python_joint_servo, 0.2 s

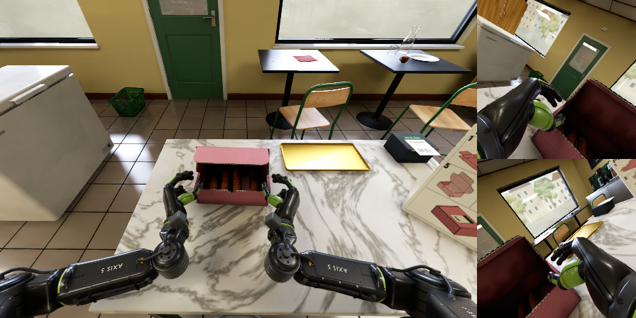R joints 31 33 -77 122 -50 -91 157, 470 -90 102, 87 43 -23, 47 -85 21, 22, tips 16 29 124, 24 66 125, 5 66 126, -10 42 60, -22 40 54. L joints 29 44 -73 126 -49 -82 162, 473 138 107, 86 -47 -20, -51 -83 -22, 23, tips 15 -27 124, 24 -68 125, 6 -63 125, -10 -40 61, -22 -40 55. Torso joints 375. Base. Camera 105 1 548, 72 1 -69, 1 -100 0
right.servo_j([0.542, 0.577, -1.342, 2.133, -0.865, -1.580, 2.733])
right.gripper.move(0.022)
right.move_thumb(0.016, 0.029, 0.124)
right.move_index(0.024, 0.066, 0.125)
right.move_middle(0.005, 0.066, 0.126)
right.move_ring(-0.010, 0.042, 0.060)
right.move_little(-0.022, 0.040, 0.054)
left.servo_j([0.505, 0.773, -1.281, 2.195, -0.848, -1.427, 2.831])
left.gripper.move(0.023)
left.move_thumb(0.015, -0.027, 0.124)
left.move_index(0.024, -0.068, 0.125)
left.move_middle(0.006, -0.063, 0.125)
left.move_ring(-0.010, -0.040, 0.061)
left.move_little(-0.022, -0.040, 0.055)
torso.move(0.375)
base.move(0.000, 0.000, 0.000)

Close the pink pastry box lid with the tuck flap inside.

right.servo_j([0.502, 0.628, -1.342, 2.239, -0.886, -1.619, 2.697])
right.gripper.move(0.021)
right.move_thumb(0.015, 0.029, 0.124)
right.move_index(0.024, 0.065, 0.126)
right.move_middle(0.006, 0.065, 0.126)
right.move_ring(-0.010, 0.040, 0.064)
right.move_little(-0.021, 0.039, 0.058)
left.servo_j([0.461, 0.843, -1.275, 2.292, -0.860, -1.453, 2.819])
left.gripper.move(0.020)
left.move_thumb(0.015, -0.028, 0.125)
left.move_index(0.023, -0.065, 0.126)
left.move_middle(0.006, -0.064, 0.125)
left.move_ring(-0.010, -0.041, 0.062)
left.move_little(-0.021, -0.039, 0.059)
